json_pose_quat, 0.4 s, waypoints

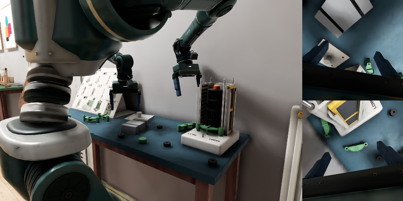R 492 -42 172, -7 -29 -95, -97 24 0, 110. L 325 199 96, 9 15 -99, -83 56 0, 108. Base. Camera -184 -521 285, 67 72 -18, 73 -68 0
{"right": {"position": [0.492, -0.042, 0.172], "rotation": [0.119, 0.608, -0.780, 0.092], "gripper": 0.110}, "left": {"position": [0.325, 0.199, 0.096], "rotation": [0.075, -0.470, 0.879, 0.042], "gripper": 0.108}, "base": [0.000, 0.000, 0.000]}

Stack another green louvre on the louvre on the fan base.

{"right": {"position": [0.494, -0.027, 0.078], "rotation": [0.150, 0.606, -0.772, 0.118]}, "left": {"position": [0.293, 0.290, 0.098], "rotation": [0.010, -0.711, 0.703, 0.014]}}
